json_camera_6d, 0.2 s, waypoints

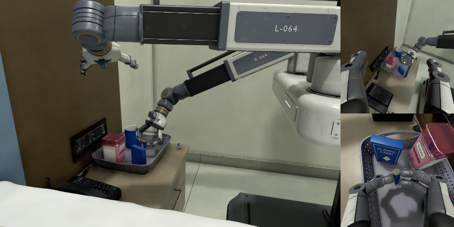R -112 131 1053, -46 85 -27, -86 -34 39, 9, tips 0 -14 129, 12 13 130, -12 11 131. L -179 -135 726, -9 17 98, 99 -9 10, 126, tips 0 75 145, 12 -74 147, -12 -74 147. Camera 507, 0 -96 -29
{"right": {"position": [-0.112, 0.131, 1.053], "rotation": [-0.238, -0.404, -0.883, -0.857, -0.340, 0.386], "gripper": 0.009, "thumb": [0.000, -0.014, 0.129], "index": [0.012, 0.013, 0.130], "middle": [-0.012, 0.011, 0.131]}, "left": {"position": [-0.179, -0.135, 0.726], "rotation": [-0.108, -0.981, 0.159, 0.990, -0.092, 0.103], "gripper": 0.126, "thumb": [0.000, 0.075, 0.145], "index": [0.012, -0.074, 0.147], "middle": [-0.012, -0.074, 0.147]}}

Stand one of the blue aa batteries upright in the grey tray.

{"right": {"position": [-0.135, 0.147, 1.049], "rotation": [-0.252, -0.642, -0.724, -0.806, -0.275, 0.524], "gripper": 0.000, "thumb": [0.000, -0.009, 0.126], "index": [0.012, 0.010, 0.128], "middle": [-0.012, 0.005, 0.128]}, "left": {"position": [-0.179, -0.135, 0.726], "rotation": [-0.108, -0.981, 0.158, 0.990, -0.092, 0.103], "gripper": 0.126, "thumb": [0.000, 0.075, 0.145], "index": [0.012, -0.074, 0.147], "middle": [-0.012, -0.074, 0.147]}}
